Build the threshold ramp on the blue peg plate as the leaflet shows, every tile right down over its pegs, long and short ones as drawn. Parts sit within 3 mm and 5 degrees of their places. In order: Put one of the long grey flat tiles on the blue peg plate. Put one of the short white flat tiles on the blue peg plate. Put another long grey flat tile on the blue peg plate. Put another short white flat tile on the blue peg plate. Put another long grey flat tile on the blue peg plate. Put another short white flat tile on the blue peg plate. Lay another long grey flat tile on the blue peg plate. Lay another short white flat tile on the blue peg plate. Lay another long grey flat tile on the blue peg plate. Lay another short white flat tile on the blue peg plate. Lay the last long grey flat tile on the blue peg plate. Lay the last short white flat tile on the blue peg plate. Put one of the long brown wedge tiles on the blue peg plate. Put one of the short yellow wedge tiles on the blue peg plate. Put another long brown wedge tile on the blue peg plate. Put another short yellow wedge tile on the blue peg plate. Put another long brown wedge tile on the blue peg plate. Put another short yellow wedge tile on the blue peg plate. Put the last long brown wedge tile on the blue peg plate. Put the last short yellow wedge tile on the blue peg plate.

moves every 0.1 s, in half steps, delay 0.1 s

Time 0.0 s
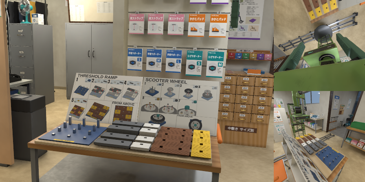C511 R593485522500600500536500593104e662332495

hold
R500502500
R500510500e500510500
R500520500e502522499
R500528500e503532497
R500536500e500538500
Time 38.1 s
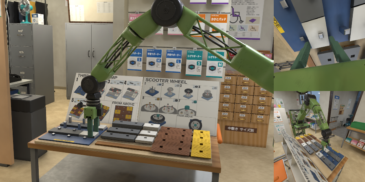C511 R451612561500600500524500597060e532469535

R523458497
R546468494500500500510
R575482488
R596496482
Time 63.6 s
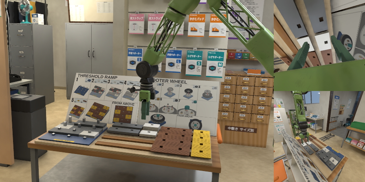C511 R519598588499600501524500597070e570437555

R559526496
R530530499
R510526500
R503516500
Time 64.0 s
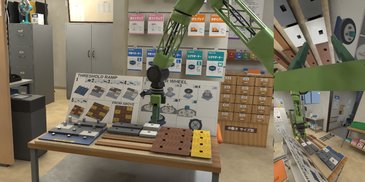C511 R527604588500600500524500597070e571438558

hold
R500502500500498500500
hold
hold
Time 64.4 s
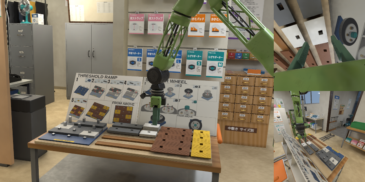C511 R528605588500600500523500597070e571438558

hold
R500510500
R499520498
R497524500
R500520500
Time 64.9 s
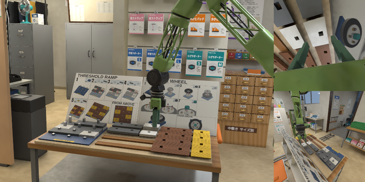C511 R527609587500600500523500597070e569441560

R500514500
R500506500
R500502500
R500500500499500498460
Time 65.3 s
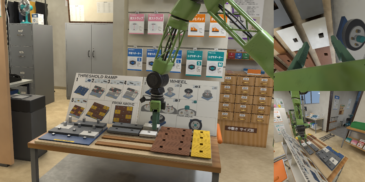C511 R527610588500600500523500597070e568442560

R500500500499500498460
R500500500500500500460
R500500500500500500460
R500500500500500500490
